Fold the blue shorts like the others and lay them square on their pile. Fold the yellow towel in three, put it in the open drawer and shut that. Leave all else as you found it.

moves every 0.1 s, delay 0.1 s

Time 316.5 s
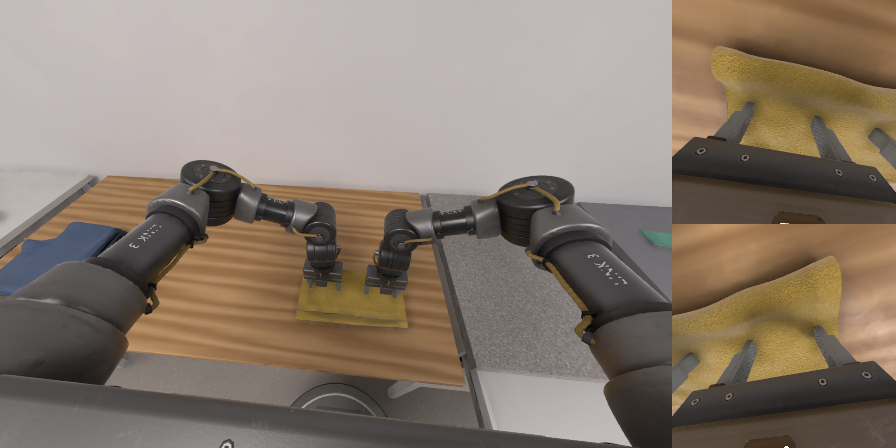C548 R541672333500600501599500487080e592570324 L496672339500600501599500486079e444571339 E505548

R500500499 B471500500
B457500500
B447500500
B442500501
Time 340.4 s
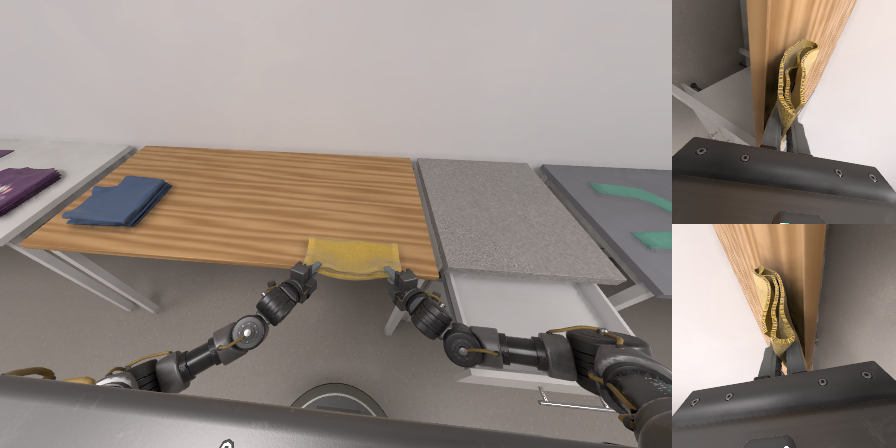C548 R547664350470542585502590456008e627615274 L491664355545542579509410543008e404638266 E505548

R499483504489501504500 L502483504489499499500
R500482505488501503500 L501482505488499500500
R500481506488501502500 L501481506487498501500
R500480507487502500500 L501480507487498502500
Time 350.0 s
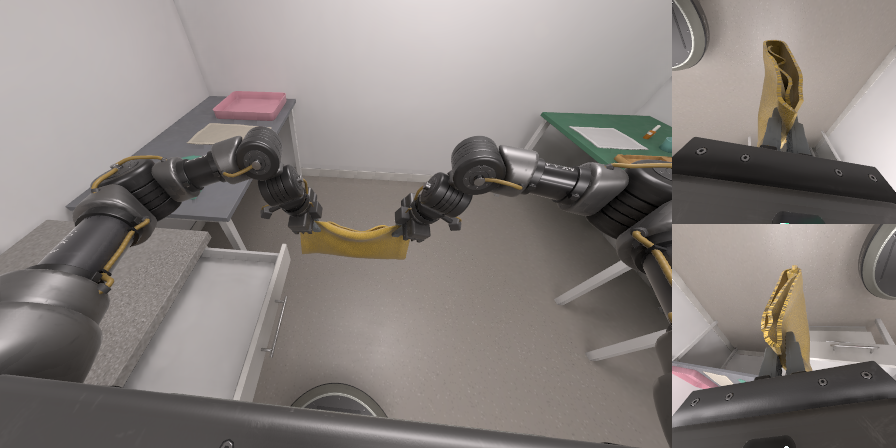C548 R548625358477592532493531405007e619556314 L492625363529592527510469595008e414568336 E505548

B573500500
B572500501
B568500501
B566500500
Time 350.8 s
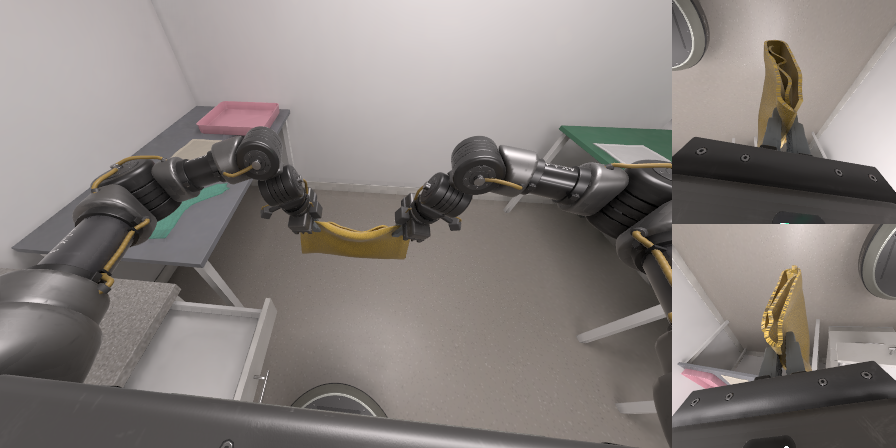C548 R548625357477592532493531405007e619556313 L492625363529592527510469595008e414568335 E505548

B545500500
B538500500
B532500500
B526500500
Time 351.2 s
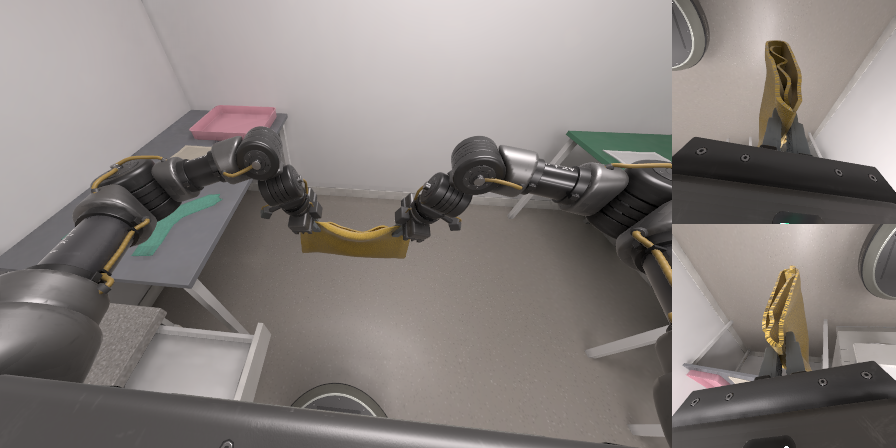C548 R548626357477592532493531405007e619556313 L492625362529592527510469595008e414568335 E505548

B519500500
B512500500
hold
B501500503
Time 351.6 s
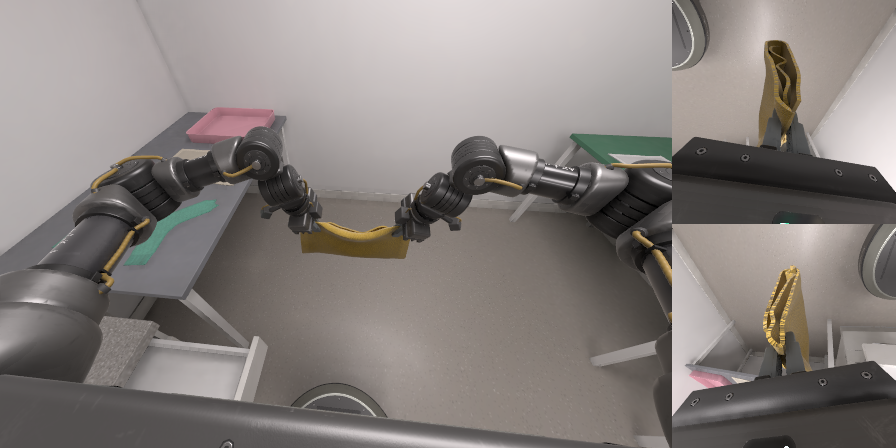C548 R548626357477592532493531405007e619556313 L492625363529592527510469595008e414568335 E505548

B499500509
B500500517
B500500524
R498500502500500500500 L498501501 B500500531
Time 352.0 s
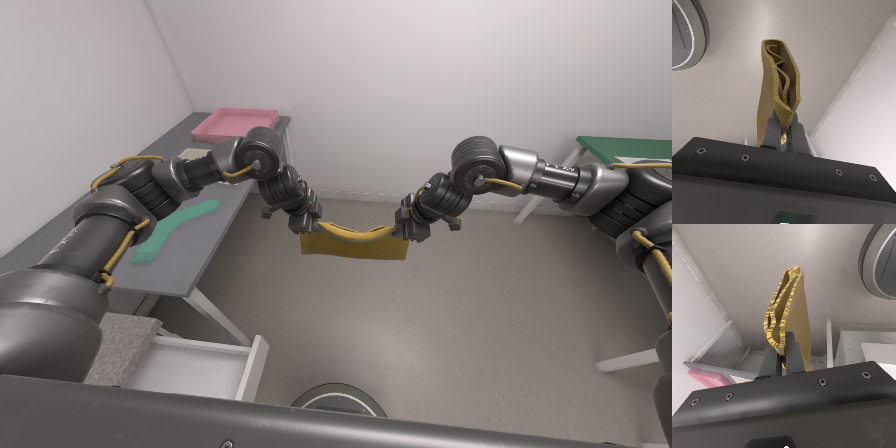C548 R548625358477592532492531405007e619556314 L492625363528592527510469595008e414568336 E505548

B500500537
L498499499 B500500544
B500500549
B500500555
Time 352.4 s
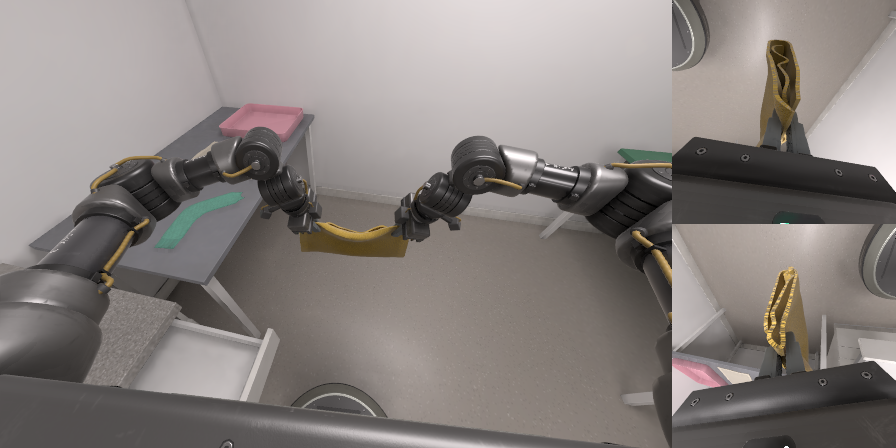C548 R548625358477592532492531405007e619556313 L492625363528592527510469595008e414568335 E505548

R499500500500499500500 L499500500500499500500 B500500561
B500500566
B500500570
B500500576
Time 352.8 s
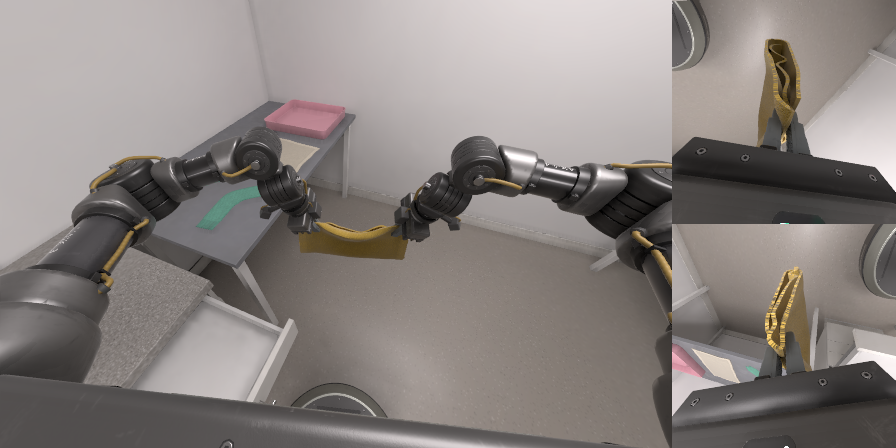C548 R547625358477592532493531405007e619556313 L492625363528592527509469595008e414568335 E505548

B500500578
B500500581
R499500499500499500500 B500500584
B500500586
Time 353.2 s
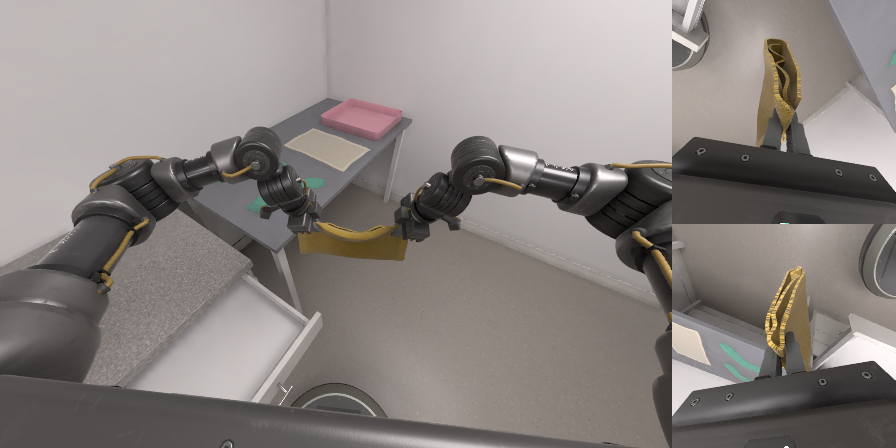C548 R547625358477592532493531405007e619556313 L492625363528592527509469595008e414568335 E505548

L499499499 B500500587
B500500587
B500500587
B500500587
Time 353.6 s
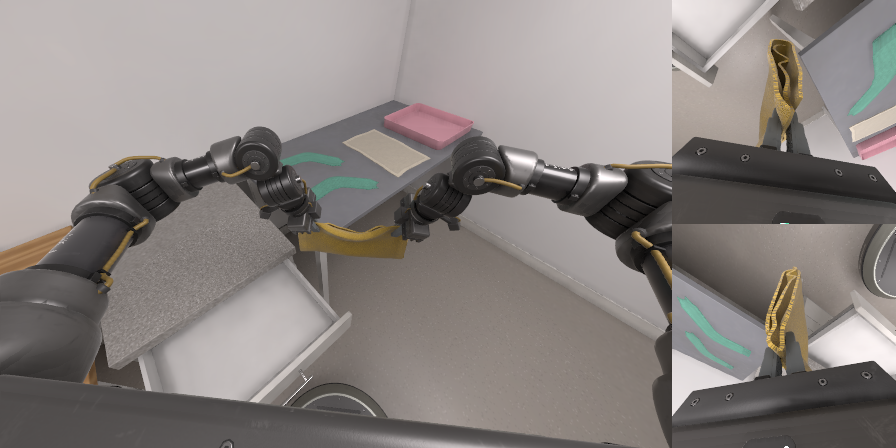C548 R547625358476592532493531405007e619557313 L491625363528592527509469595008e414568335 E505548

B500500586
B500500584
B500500582
B500500579
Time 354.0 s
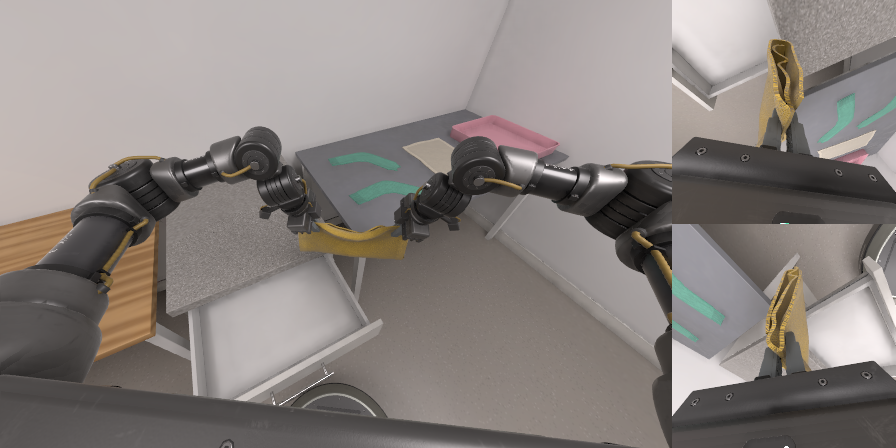C548 R547625358476592532493531405007e619557313 L491625363528592527509469595008e414568335 E505548

B500500575
B500500572
B500500567
L501500500 B500500562
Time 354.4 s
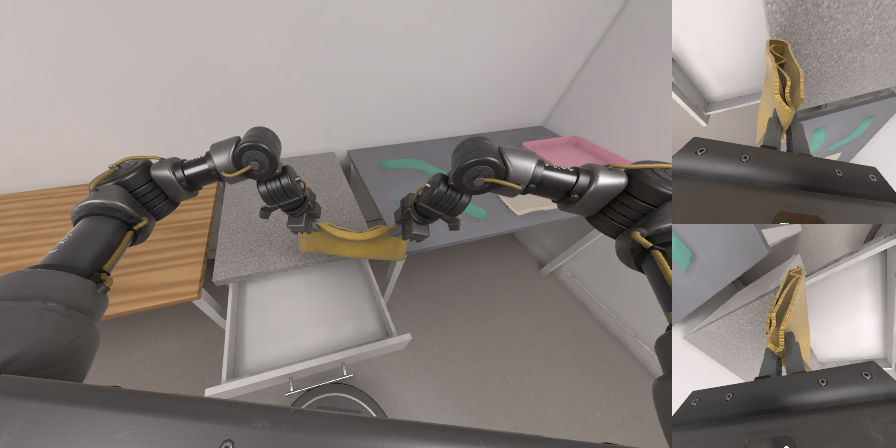C548 R547625358477592532493531405007e619557313 L491625363528592527509469595008e414568335 E505548

R501499499 B500500556
B500500550
L501499499 B500500544
B500500538
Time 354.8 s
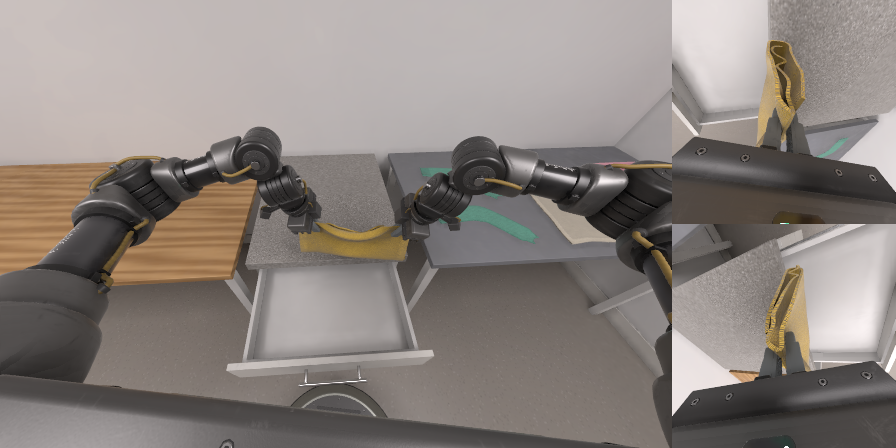C548 R547625358477592532493531405007e620557313 L492625363528592527509469595008e414568335 E505548

R501500500 B500500531
L501500500 B500500525
B500500518
R502500499 L502500500 B500500511
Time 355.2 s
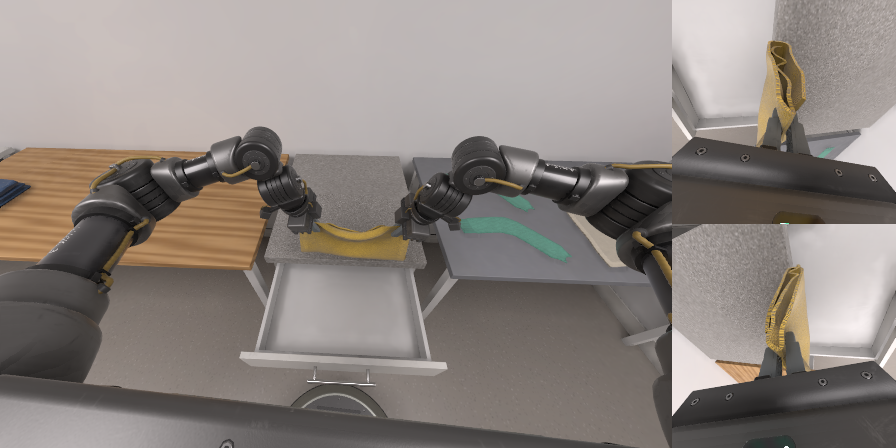C548 R548625358477592532493531405007e620557313 L492625363528592527509469595008e414568336 E505548

hold
hold
hold
hold
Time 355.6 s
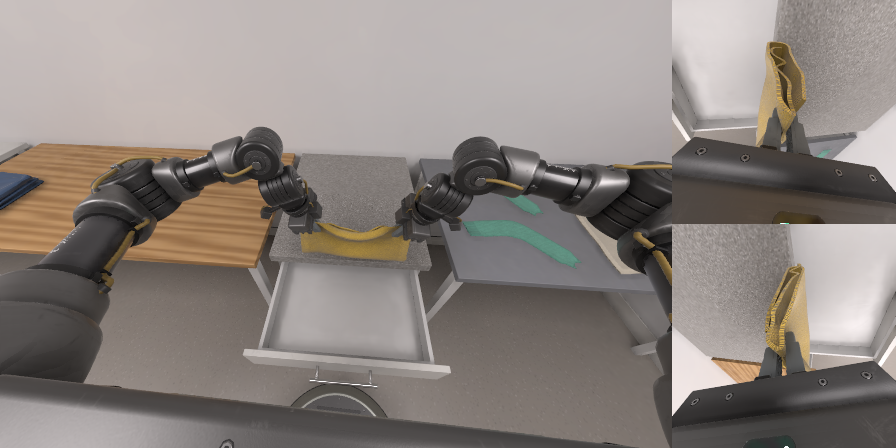C548 R548625358477592532493531405007e620557313 L492625363528592527509469595008e414568336 E505548

hold
hold
hold
hold
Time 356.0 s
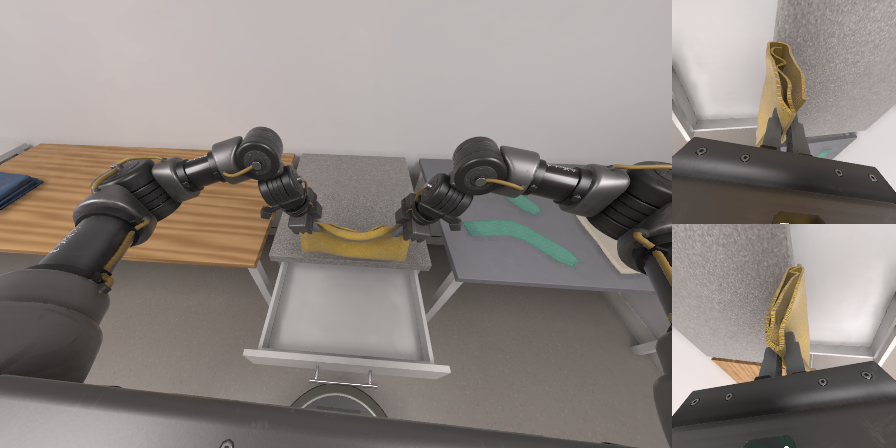C548 R548625358476592532493531405007e620557313 L492625363528592527509469595008e414568336 E505548

R499504499 L498504499
R498508498 L496508498e493501498
R497512497 L494513497501499500500e493499498
R497513497 L494514497e493498498
R497515497501499500500 L494516496e491500497
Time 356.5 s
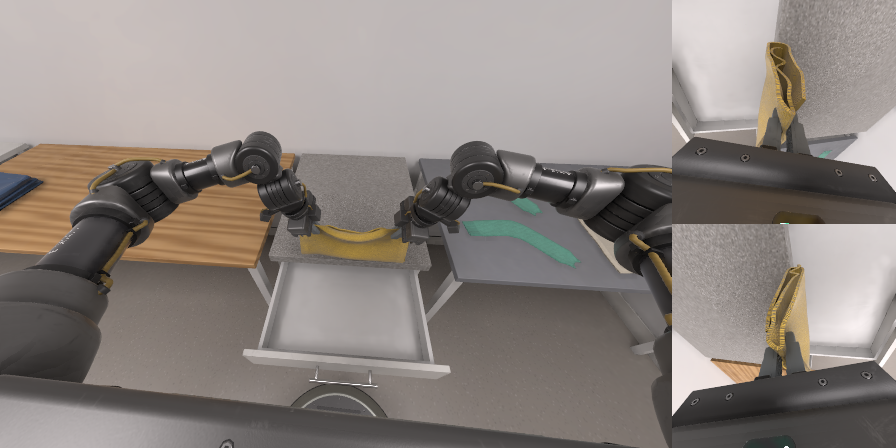C548 R547628357477592532493531405007e620558313 L491628362528592528509469595008e413568335 E505548

R497517498 L494517496e491499497
R497521497 L494520496501499500500e491501497
R497523497501499499500 L494523497e493505497
R498526497 L496526497501499499500
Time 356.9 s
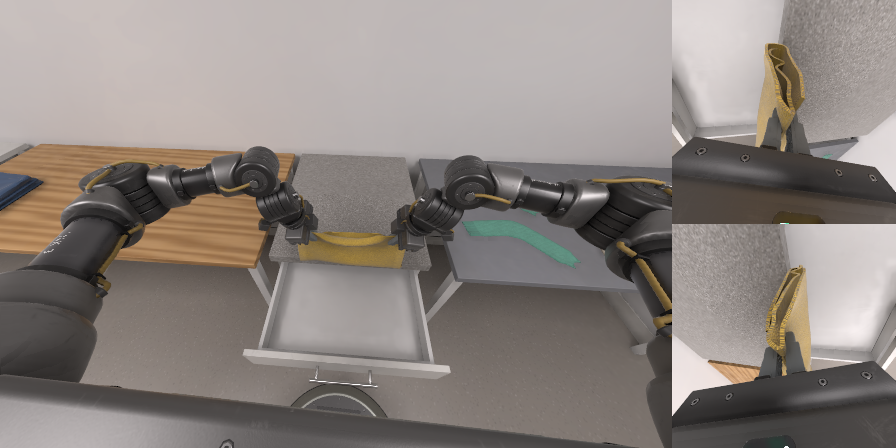C548 R546635356476591533493532406007e619563313 L489635361528592529509468594008e410568334 E505548

R498527497 L498528497
R500529498 L499529497
R500530498501499500500 L499530498501500500500
R501531498 L500530498
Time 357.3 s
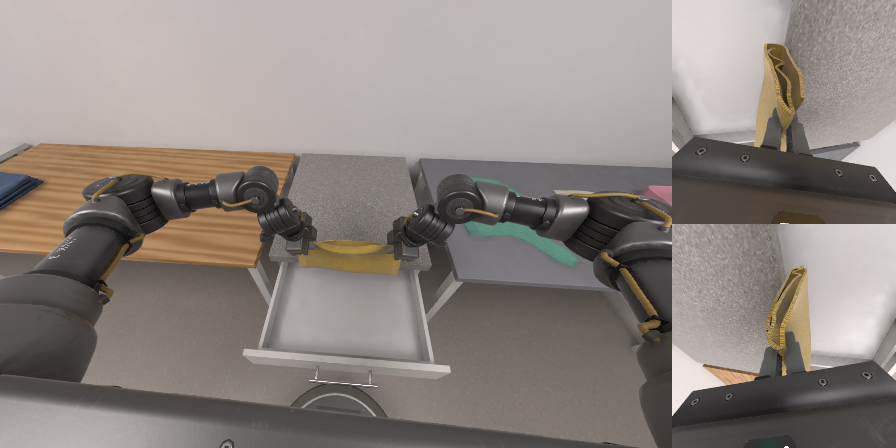C548 R545645355477591533494533406007e618570312 L488645360528591530508467594008e408574332 E505548

R500530498 L500530498
R500527498502500500500 L500527498501499500500
R500525498 L499525498502499500500
R500523497 L499523498
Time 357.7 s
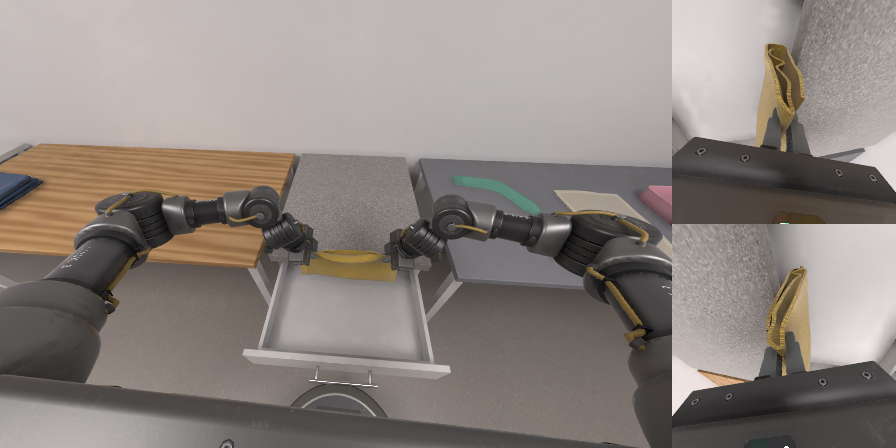C548 R545656355477591534494534406007e618579310 L488656359528591530508466594008e408582330 E505548

R500520497502499500500e501511495 L500521497502500500500
R500518497 L500518497502500500500
R500516497502499499500 L500516497502500500500
R500514497502500499500 L499513498
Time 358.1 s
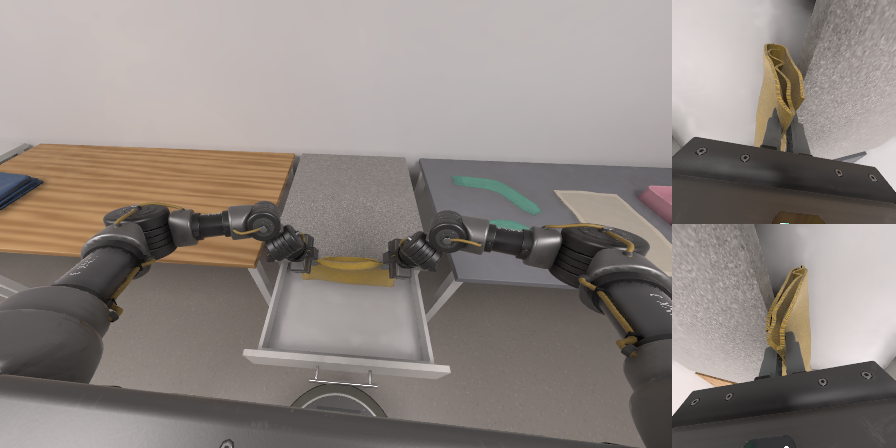C548 R545665354476590536494536407007e618584308 L488665358528590532508464593008e408588327 E505548

R500512498 L499512498501500499500
hold
L500503499501500500500
R500500499 L500500500
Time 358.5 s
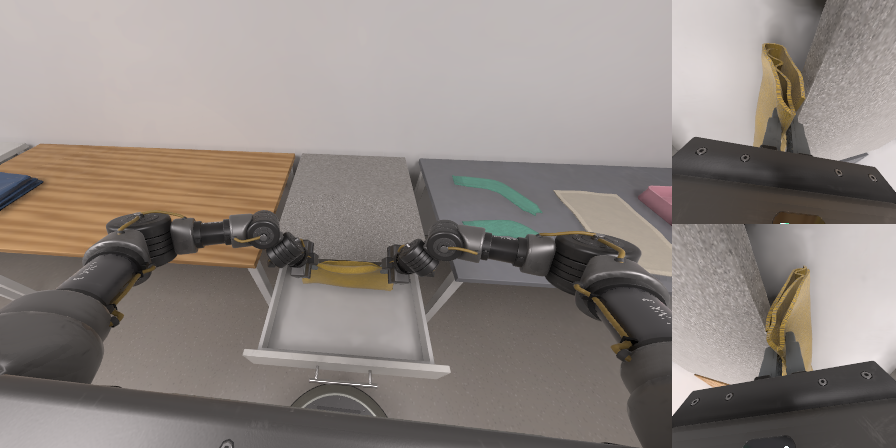C548 R545670353477590537494537407007e618587307 L487670358529590533508463593008e407591326 E505548

hold
hold
hold
hold
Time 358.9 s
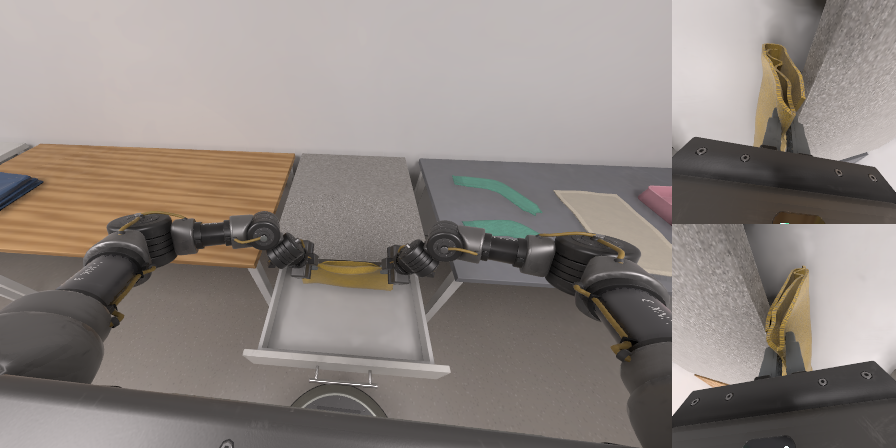C548 R545670353477590538494537407007e618587307 L487670358528590534508463592008e407592326 E505548

hold
hold
hold
R500502501501499500500 L500502500
R500505501 L500505500501499500500
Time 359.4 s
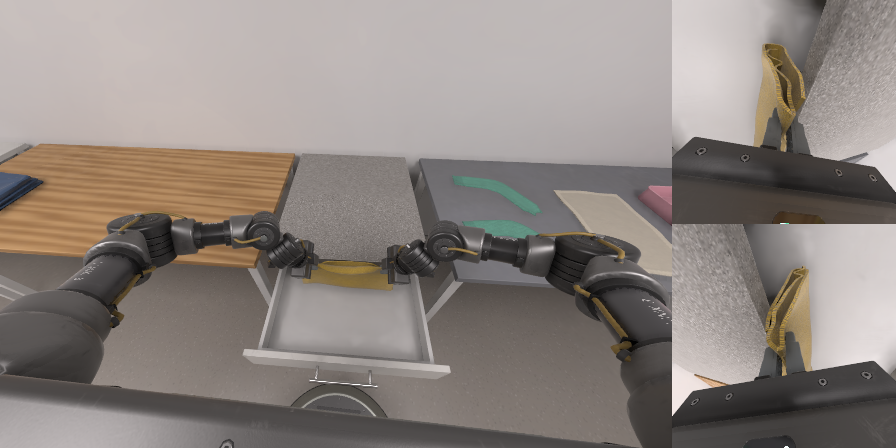C548 R545670353477590537494537407007e618587307 L487670358528590534508463592008e407592326 E505548

R500507501 L500507500
R500507500501500500500 L500507500501500500500
R500507500502500500500 L500507500
R500508500 L500508500501500500500
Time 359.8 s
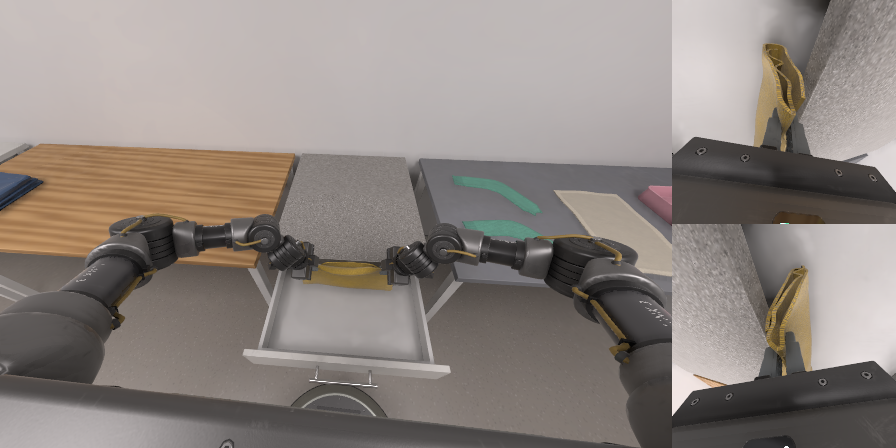C548 R545672353477590538494538408007e617589306 L487672358528589535507462592008e407593325 E505548

R500509500 L500509500
R500509500 L500509500
R500510499502499500500 L499510499502500500500
R500510498 L500510498e499504497
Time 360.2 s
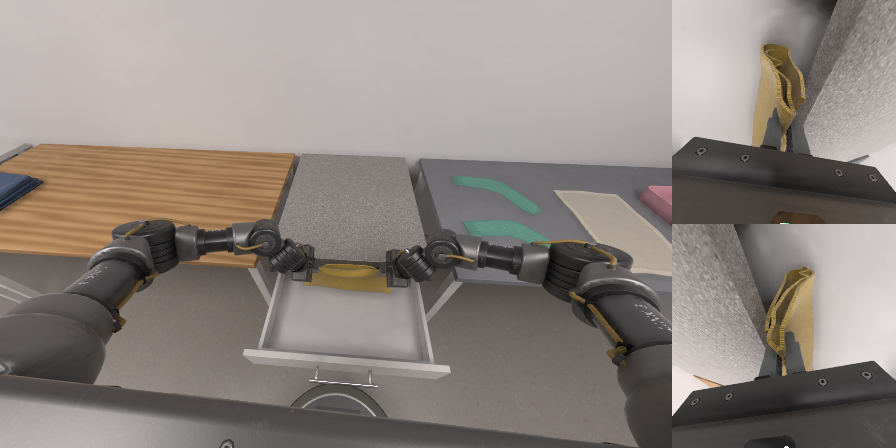C548 R545675353477589539494539408007e617591305 L487676358528589535508461592008e407595324 E505548

R500511496502500499500 L499511496
R500511495502500499500 L500511494502499499500
R499511492502500500500 L499511492
R499509490502500500500 L499509490502500500500
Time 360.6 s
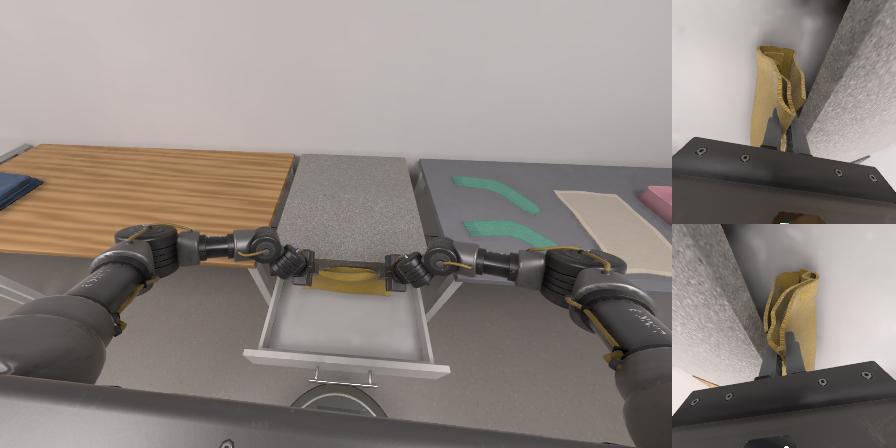C548 R545680352477588541494541409007e617595303 L487680357528588537507460591008e407598323 E505548

R499508488503500500500 L498508488502500500500
R499508486 L499508485503500500500
R499509484503499500500 L498508485503500500500
R498508485503499500500e504507493 L499508485503500500500
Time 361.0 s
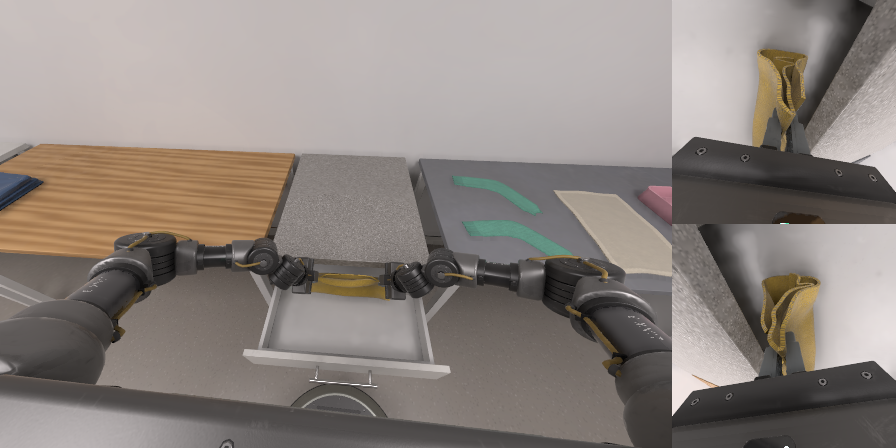C548 R545684348477587543494543410007e618598300 L487683352529587539507457590008e405601320 E505548

R499509486503500500500e503507494 L499509486503500499500
R499509486503500500500 L499510486
R499510486503500499500 L498511485502500500500
R499510486503500499500 L498509486503500500500
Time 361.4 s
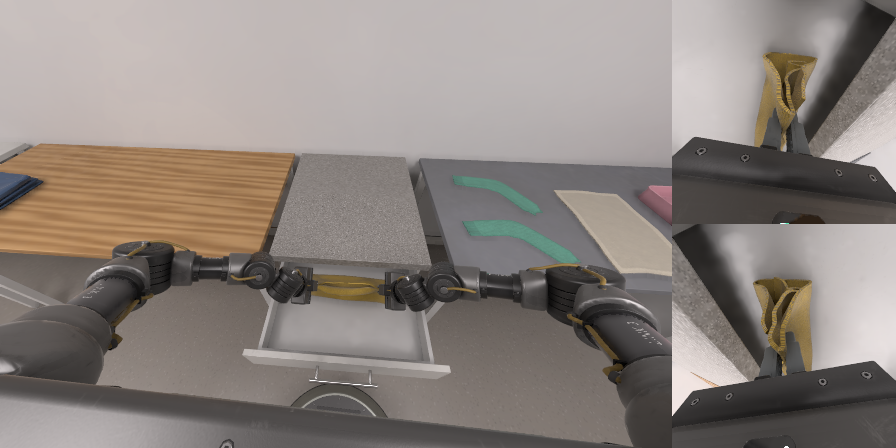C548 R544687342477586546494546411007e620600298 L486687347529586542507454589008e403604316 E505548

R498510485503500500500 L498510485503500500500
R499510486503500500500 L498510486503500500500
R499510486503500500500 L499510486503500500500e499506494
R499509487503500500500 L499509487503500500500
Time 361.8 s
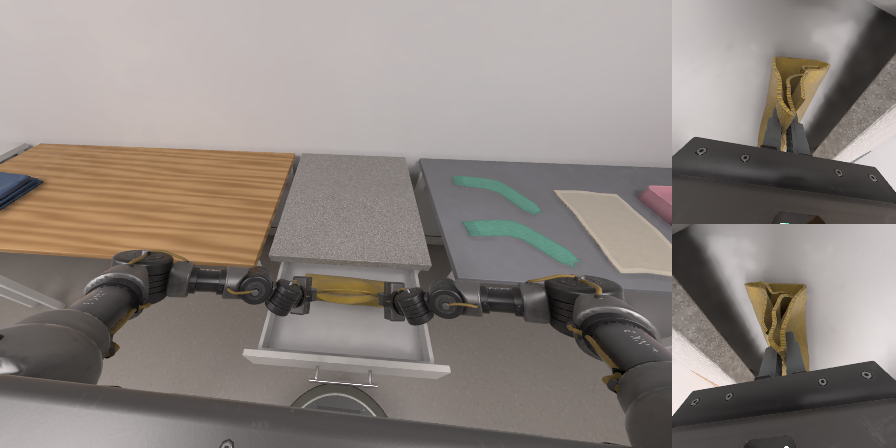C548 R544691337477584548494549413007e620604294 L486691341529585545507451587008e402608313 E505548

R499509487503499500500 L500508488503500499500
R499508488 L499509488
R499507489503500499500 L499508488502500500500
R499507489 L499507489502500500500
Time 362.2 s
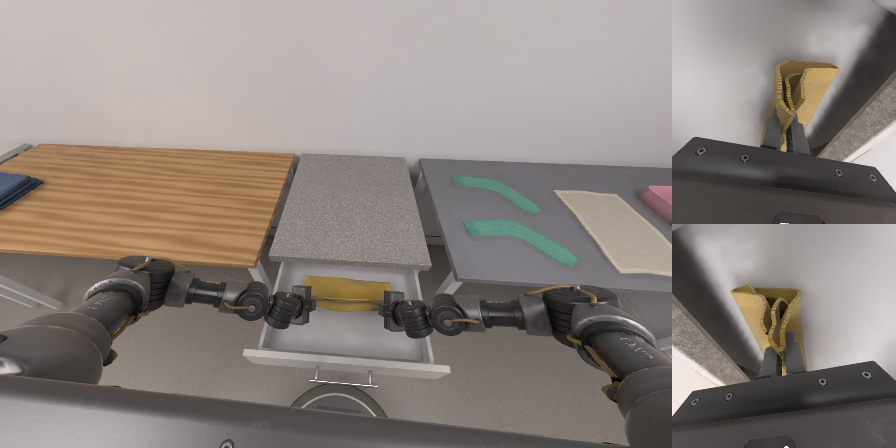C548 R543694332477583551495551414007e620608291 L485694337530583547507449586008e402610311 E505548

R499507490503500500500 L499507490502500500500
R499507491 L498507490502500500500
R499506491502500500500 L499506491502500500500
R499505492502500500500 L499505492502500500500
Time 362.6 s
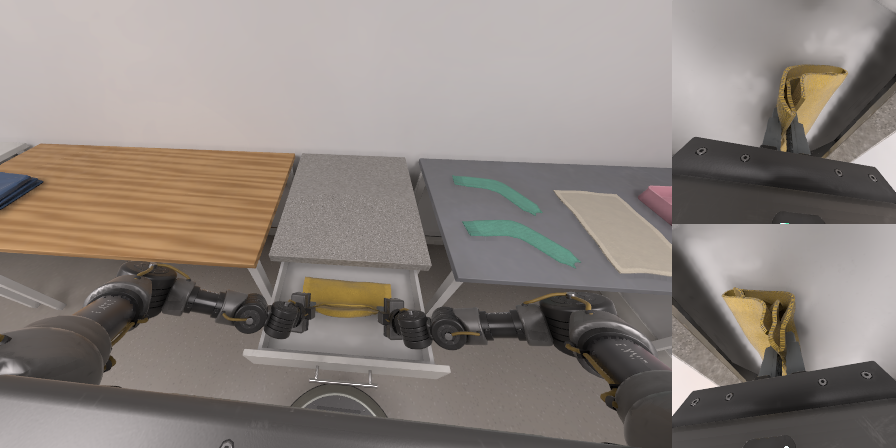C548 R543697328478582553495553416007e620611288 L485697332529582549507447584008e402612309 E505548

R499505492502500500500 L499505493502500500500
R499505493502500500500 L499505493
R499504494 L500504493
R500504494502500500500e497502500 L500504494502500500500
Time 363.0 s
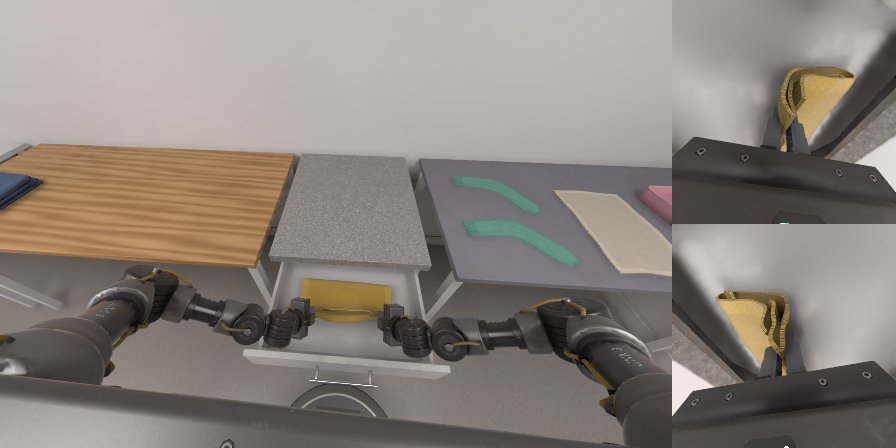C548 R542699325478581554495555416007e619613287 L484699330530581551507445583008e402614307 E505548

R500504495e497502500 L500504494
R500504495502500499500 L499504494
R500502497
hold
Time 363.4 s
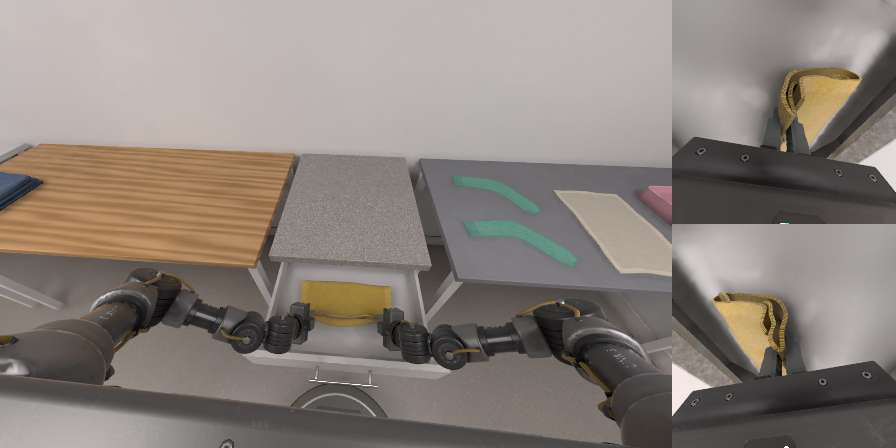C548 R542701323478580556495556417007e618614286 L484701327530580552507444583008e403616306 E505548

hold
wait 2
R500500499498500500500 L500500499498499500496
R500500499495501499510 L500500499496499501507
R499500499494501499508 L500500499494499502500
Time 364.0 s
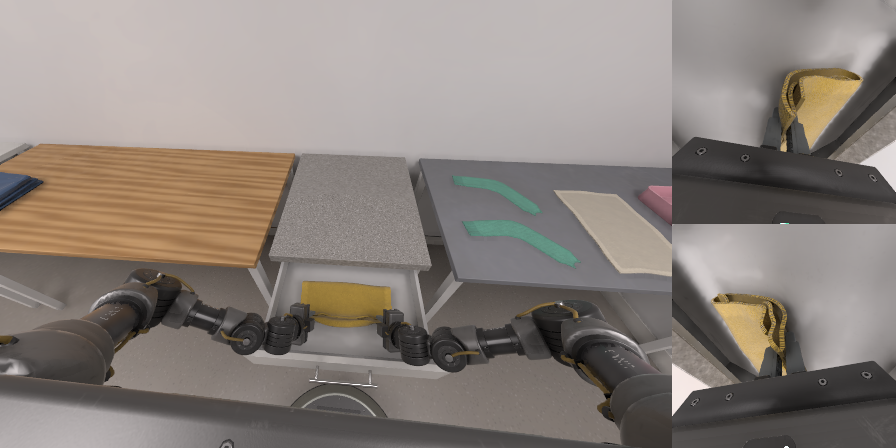C548 R542701322478580555495556417007e618614286 L484701327529581551507445583008e403616306 E505548

R499500499493501498519 L500500499494499503519
R499500498492501498500 L501500498493498503500
R500499498491502498515 L501500497492498503506
R500499497490502498500 L500499497490498503500e505500503
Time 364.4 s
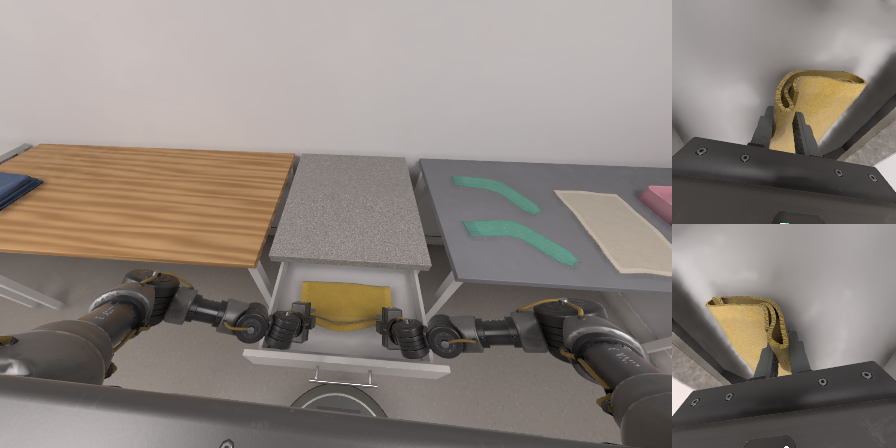C548 R542701322481586548495548412015e618613287 L484701326526585545507452587026e403616306 E505548

R500499497489502497511 L499499497489499504508
R499498497488502497500 L499498498488499505500
R499498496487502496508 L499499496487498506508
R500498495486501496500 L499499496486498506500
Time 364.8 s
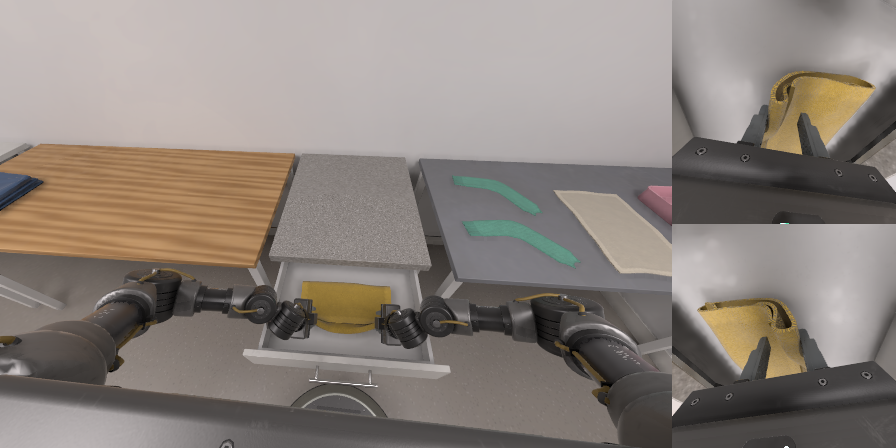C548 R542701321484592536493536407040e615613290 L484701325521592534507464593040e405616307 E505548

R500499494485501495507 L500499494486498507507
R500500493484501495500 L499499493486499507500
R499500490484501495506 L499499490486499507506
R499499488485501495500 L498499489486499507500
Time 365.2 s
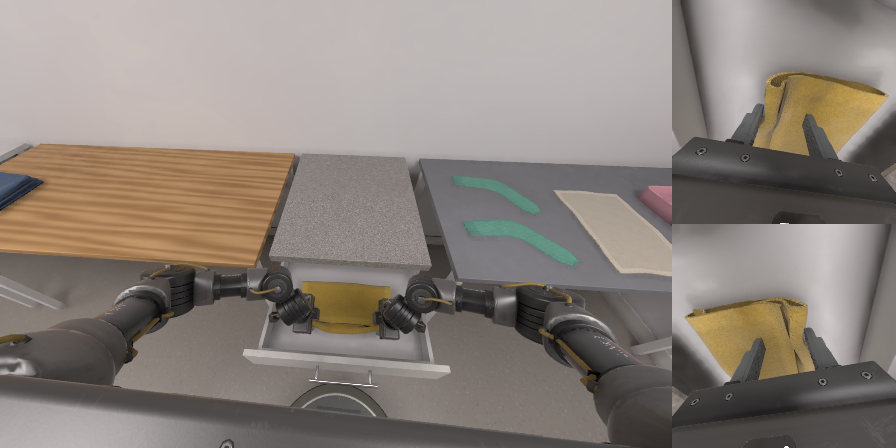C548 R542700319490598519493518402055e608613295 L484700323513598517507482598055e414617311 E505548

R499499487486500495500 L499499487486500507500e525493514
R499501487488500495500e480495513 L499501487488500506500e522489516
R499502488489500496500e482493514 L499502488489500506500e520488516
R499502489492500497500e486493512 L499503490492500504500e515491512
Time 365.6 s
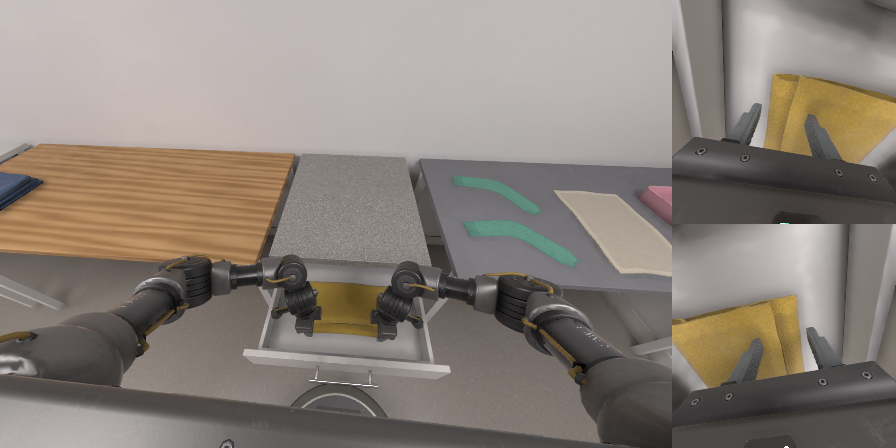C548 R541700314496600500493500400061e600612300 L484700319504600500507500600061e422614316 E505548

R499503491494500498500e491495508 L499503491495500503500e510494508
R499503493 L499503493497500501500e505495505
R500504494 L499503494e503497503
R500504495 L500504496
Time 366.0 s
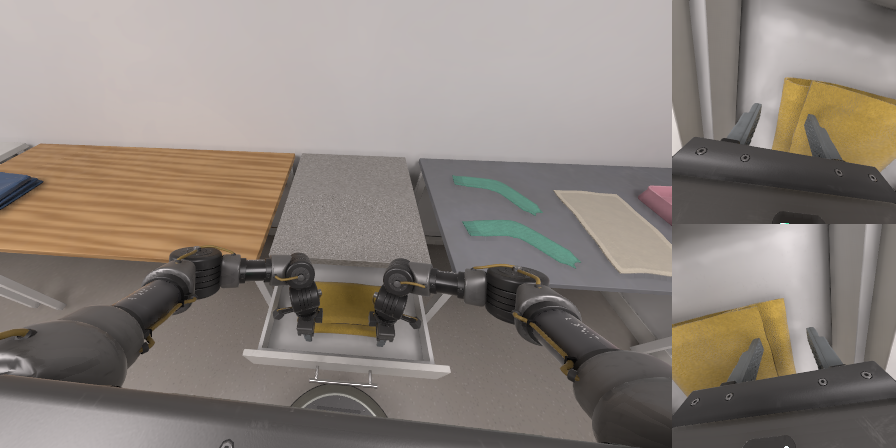C548 R541701311499600492492492401061e597610304 L483701315500600492507508599061e427611319 E505548

R500504496 L500504496
hold
hold
hold
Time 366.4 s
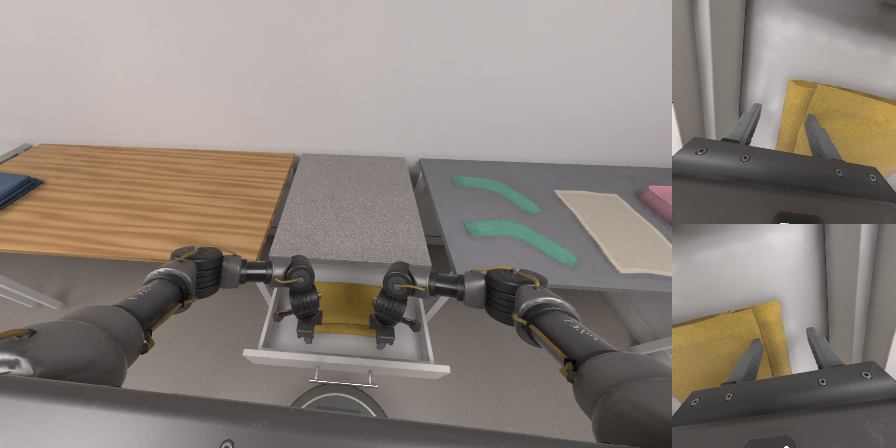C548 R541703309499600492493492401061e596611303 L483703314500600491507509599061e427611319 E505548

hold
R500493500 L500493500e502492506
R500487500500500500497e500489508 L500487501e502484512
R500481501e500482514 L500481502e503479516
R500480500500500499494e500478516 L500480501e503478516
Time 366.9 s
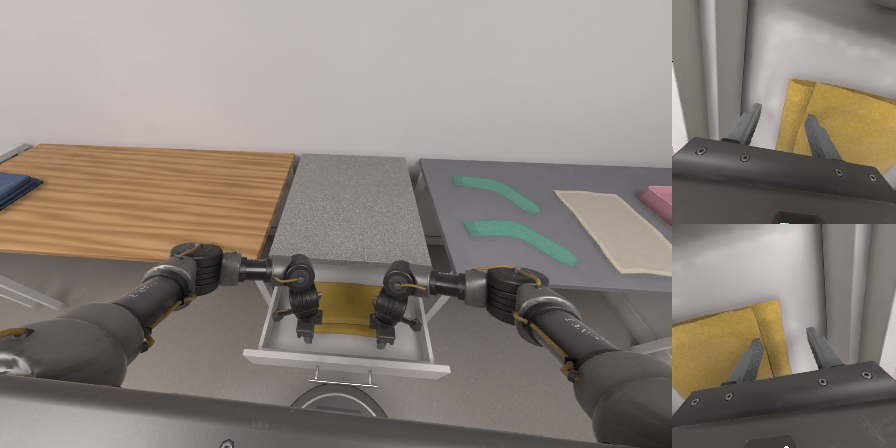C548 R541700309499600492493492401061e597609304 L483701314500600492507508599061e427609321 E505548

R500477501501500499500e500476517 L500477501e503475517
R500476500501500500491e499474517 L499475500500501500500e503474516
R500472498502500500500e500469519 L498472500501502500500e502473516
R500468496502500500490e498463520 L496469501503503500500e501468517
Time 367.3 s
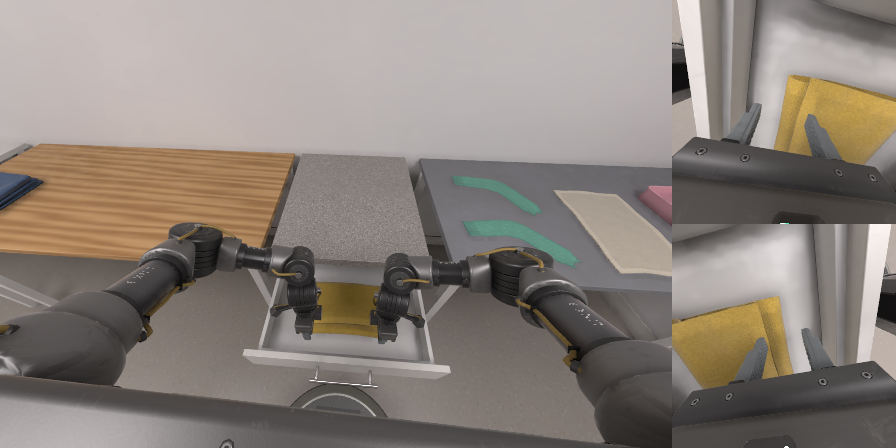C548 R541692309500600493492493401046e597600310 L483692314500600492507508599061e428599327 E505548

R501465494503500499500e496459521 L493465502504505500500e500463517
R502465491503500499489e495462517 L490463503505507500500e500459517
R502472486504500500500e495470513 L488463503505509500500e497462514
R504479482505500500488e493477510 L486464502505509500500e495462512
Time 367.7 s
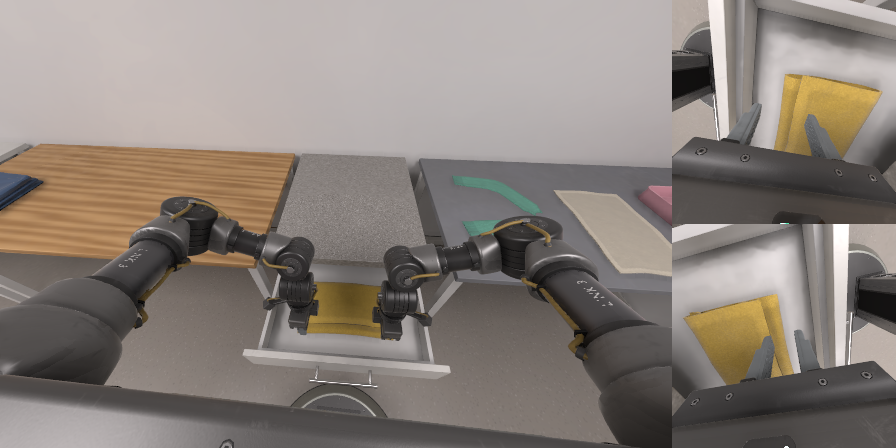C548 R541679307500600497492497400025e596586318 L481679315500600497513503599061e428586333 E505548

R506486473505500500500e491488507 L484466501504509500500e490466508
R508489464505500499493e484494506 L481468502503509500500e488464506
R509493456505500499500e473499506 L477471501502510500500e483467503
R509496454506500499495e456501508 L475472501502511500500
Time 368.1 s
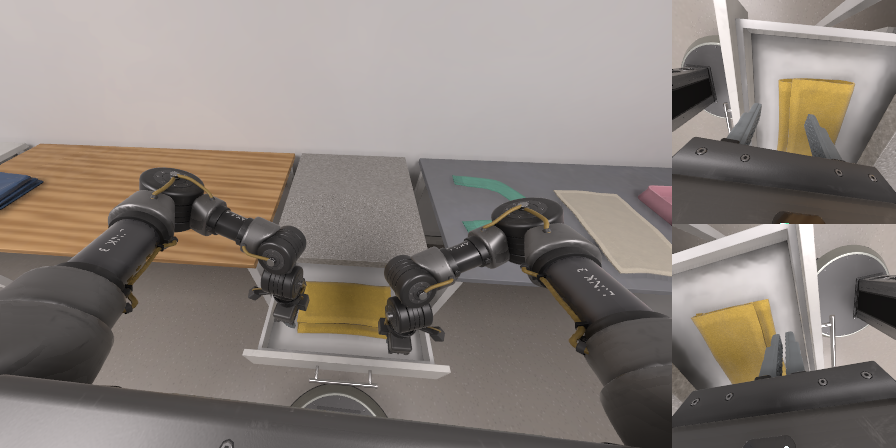C548 R543673298500600504492504400002e593580321 L475666316500600503525497597061e424572337 E505548

R507502457506500499500e441507506 L473473499503511501500
R504508462507500499500e426513502 L472473500503511501500e477470499
R502516471506500499500e434521494 L472476499503511501500e479467497
R501521480505500500500e456525489 L476480499502509500500e480472495
